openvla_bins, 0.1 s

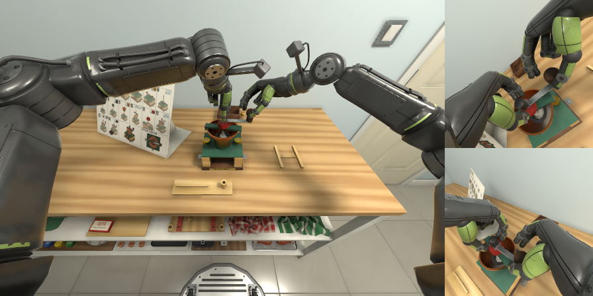R 81 -123 498, -60 69 40, -34 -67 66, 37, tips 15 21 124, 24 73 125, 6 73 126, -10 41 66, -22 39 59. L 6 -109 501, 1 70 72, -12 71 -69, 30, tips 15 -24 124, 23 -69 125, 6 -70 125, -10 -40 65, -22 -40 58. Base. Head 0 46. Camera 498, 0 -70 -72

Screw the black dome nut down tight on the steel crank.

128 128 128 128 128 128 96 128 128 128 128 128 128 128 128 128 128 128 128 128 128 128 128 128 128 128 128 128 81 128 128 128 128 128 128 128 128 128 128 128 128 128 128 128 128 128 128 128 128
